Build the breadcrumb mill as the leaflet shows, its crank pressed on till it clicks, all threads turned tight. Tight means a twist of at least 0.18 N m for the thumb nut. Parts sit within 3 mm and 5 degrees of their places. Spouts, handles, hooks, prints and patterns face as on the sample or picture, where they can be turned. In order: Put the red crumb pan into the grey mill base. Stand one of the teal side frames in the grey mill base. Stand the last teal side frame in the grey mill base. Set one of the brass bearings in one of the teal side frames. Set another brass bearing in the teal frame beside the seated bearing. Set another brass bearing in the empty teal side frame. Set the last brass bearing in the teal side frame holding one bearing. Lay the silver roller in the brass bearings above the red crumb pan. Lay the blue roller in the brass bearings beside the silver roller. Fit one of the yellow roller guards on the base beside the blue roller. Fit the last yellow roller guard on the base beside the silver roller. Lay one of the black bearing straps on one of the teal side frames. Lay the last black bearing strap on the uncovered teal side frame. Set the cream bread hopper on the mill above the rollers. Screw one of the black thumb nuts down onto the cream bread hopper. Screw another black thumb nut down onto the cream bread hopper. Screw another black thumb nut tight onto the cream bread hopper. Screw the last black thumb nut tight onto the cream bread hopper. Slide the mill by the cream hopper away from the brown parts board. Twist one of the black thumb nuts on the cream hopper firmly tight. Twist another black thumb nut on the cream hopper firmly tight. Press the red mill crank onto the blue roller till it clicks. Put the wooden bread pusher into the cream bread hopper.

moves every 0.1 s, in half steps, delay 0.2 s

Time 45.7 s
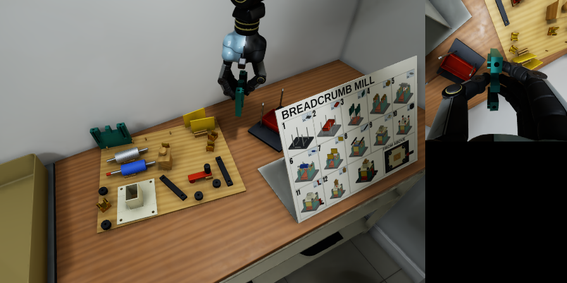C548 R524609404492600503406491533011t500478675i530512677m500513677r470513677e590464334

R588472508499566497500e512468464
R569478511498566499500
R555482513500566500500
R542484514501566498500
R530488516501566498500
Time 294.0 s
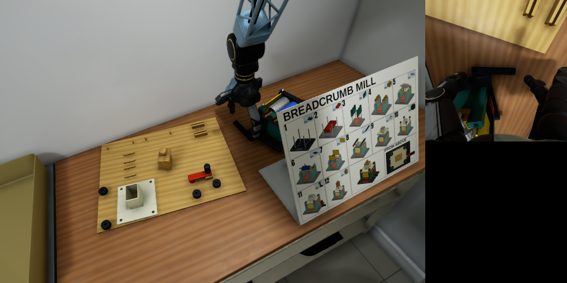C548 R521649408499600501452499588124t500425676i530623659m500573678r470623659e544487342

hold
R501506498498498499500
R502516496
R502524496498498499500
R500526496
R501520498
R501514498
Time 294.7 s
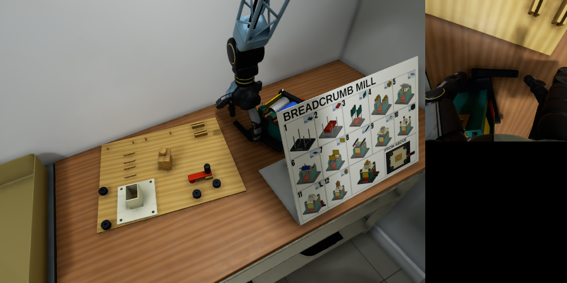C548 R521654407500600499451501587124t500425676i530623659m500573678r470623659e543490344

hold
hold
hold
R499500502
R499504502502498501500
R499506502
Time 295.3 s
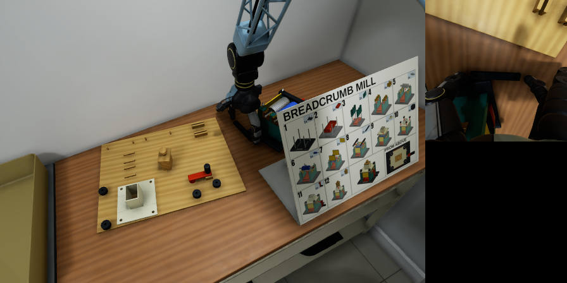C548 R521655407500600499451501587124t500425676i530623659m500573678r470623659e543491345

hold
R500504500
hold
R500506500
hold
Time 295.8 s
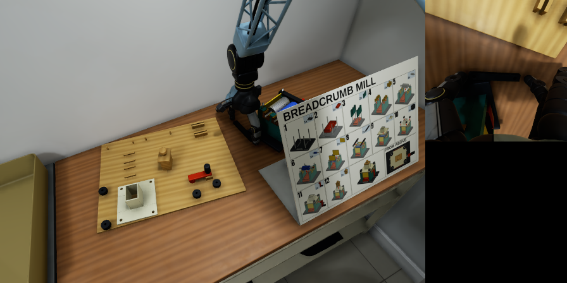C548 R521657407500600500450500587124t500425676i530623659m500573678r470623659e543492345

R500500500
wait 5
Rt500502500m500499500r500502498
R503500499t500505500m500495500
Rt500509500m500492500
Rt500511500m500490500
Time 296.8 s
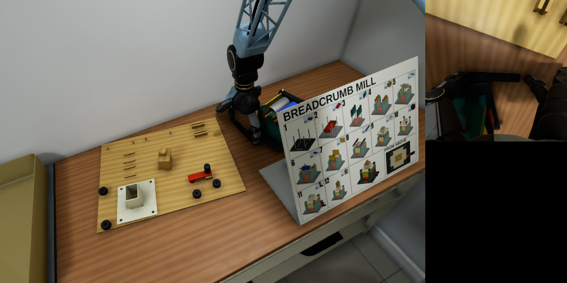C548 R521657407500600500450500587124t500425676i530623659m500572678r470623659e543492345

Rt500502501i500501499m500496501r500502498
Rt500504501i500497502m500492501r500498502
Rt500504501i500492506m500492501r500493505
R500502500t500506501i500491507m500491501r500491507
Rt500507500i500494505m500491500r500491506
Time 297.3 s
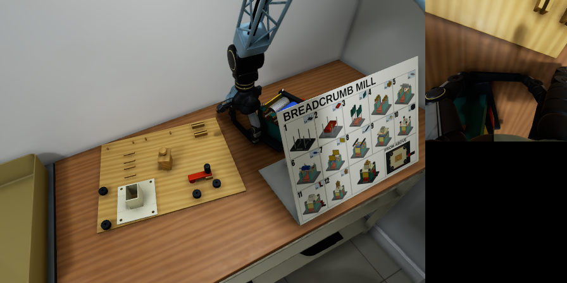C548 R521657407500600500450500587111t500431676i530617664m500565678r470619662e543492345

Ri500497502r500496503
Rr500499501
Ri500499501
Rt500506501i500497502m500490501
hold
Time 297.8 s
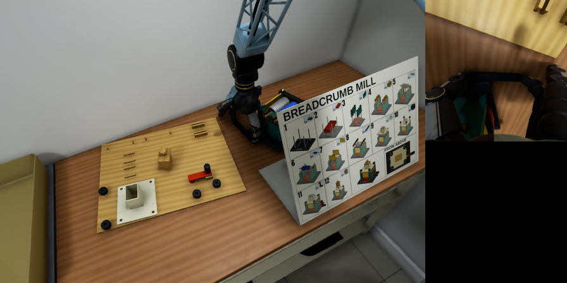C548 R521657407500600500450500587110t500432676i530609670m500565678r470608670e543492345

R496494498
R491484496
R474474495500494500500
R456472496500488500500
R443476497500480500500
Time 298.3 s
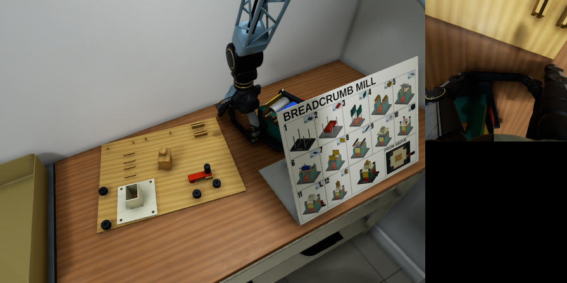C548 R520655406500600500450500587109t500432676i530606671m500564678r470608670e542491344

R436484496501472498500
R439490495501464498500
R442496494500460500500
R447500496499458502500
R447500496500456500500
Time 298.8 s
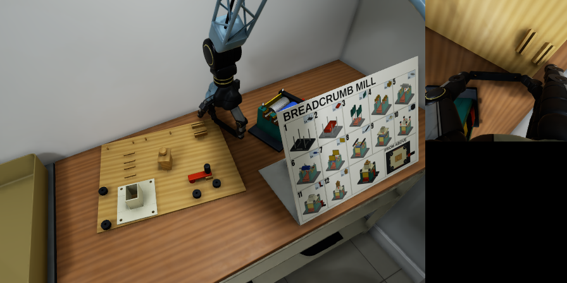C548 R504650405500600500430500571109t500432676i530606671m500564678r470609670e537490341

R446500494500456500500
R446500494500456500500
R451500496502458501500
R454500495501462503500
R462500496500472500500
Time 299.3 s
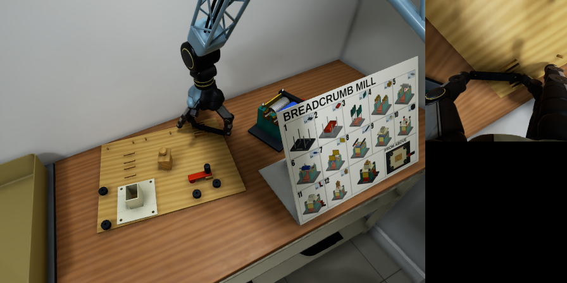C548 R489650404500600500407500537109t500432676i530606671m500564678r470609670e535494342

R474500499500480500500
R486506498500488500500
R495508498
R498508499499498502500
hold
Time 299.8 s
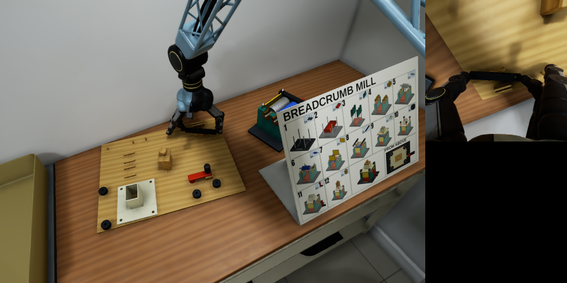C548 R482651403500600500401500516109t500432676i530606671m500564678r470609670e533497343

hold
hold
R500504500500502500500
R502506501
R503508499
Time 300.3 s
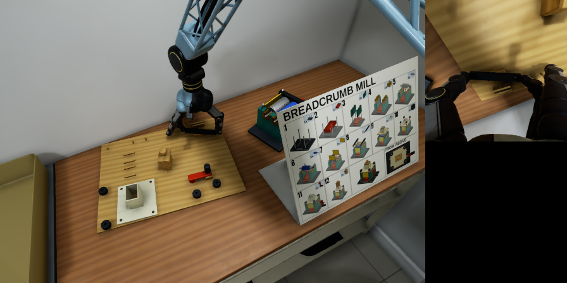C548 R482651403500600500401500516110t500431676i530606671m500564678r470609670e533497343

R500500500
hold
hold
hold
hold
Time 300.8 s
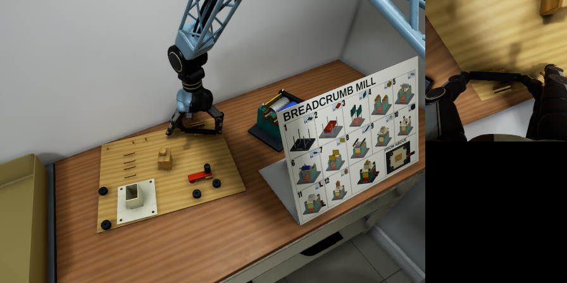C548 R482651404500600500401500516110t500432676i530606671m500564678r470608670e533497343

hold
R503502499500500500500m500493500r500499500
Rt500502500m500497500
Rt500499500m500500501r500501500
Rm500500501r500501500
Rt500499500m500500501r500501500
Rt500499500m500501500
Rt500497500m500502500
Rt500493500i500504497m500506499r500503498
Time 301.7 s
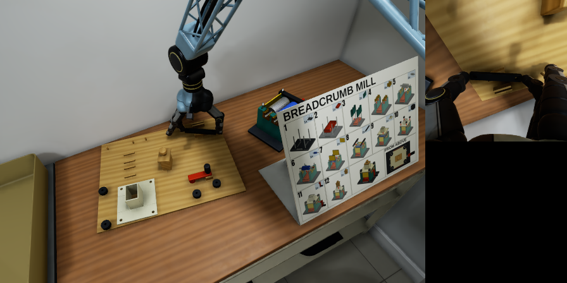C548 R482651403500600500401500516113t500430676i530606671m500567679r470609670e533497343

Rt500494500i500510493r500507495
Rt500497500i500511492r500511492
Ri500511492r500510492
Ri500508493r500509492
Ri500508493r500508493
Rr500508493
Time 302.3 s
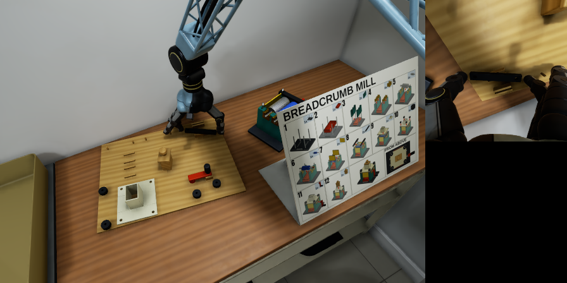C548 R482651403500600500401500516124t500425676i530617664m500572678r470617664e533497343

Rr500505496
Rr500504496
hold
hold
R500502500
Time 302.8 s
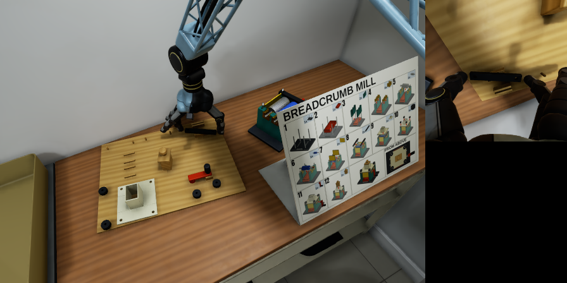C548 R482651403500600500401500516124t500425676i530624657m500572678r470623658e533497343

R500506500
R500508500499500502500
R500508500
R500506500
hold
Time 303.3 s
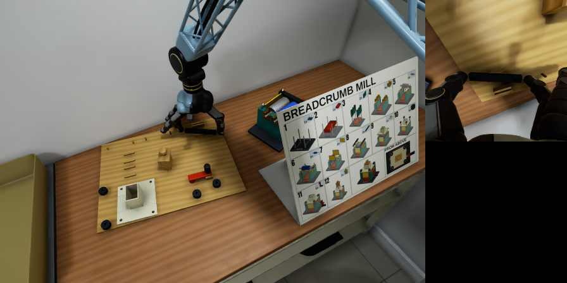C548 R482652403499600500401499516124t500425676i530624657m500572678r470625657e533498344

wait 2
Rt500501500m500498500
Rt500505500m500495500
Rt500508500m500491500
Rt500510500m500494500
Rt500508500m500494500
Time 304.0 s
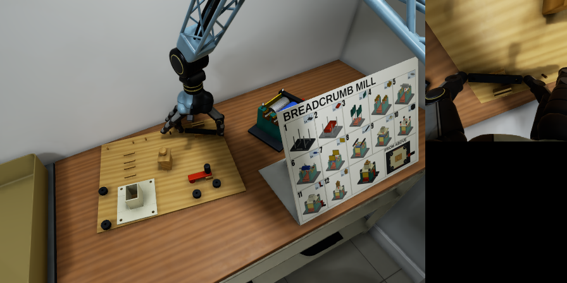C548 R482653403499600500401499516121t500426676i530624657m500571678r470625657e533499344

Rt500498501m500495501r500500501
Rt500503501i500495504m500484501r500495504
Rt500510501i500493506m500474500r500493506
Rt500516501i500493506m500474499r500490508
Rt500519501i500492506m500474499r500493505
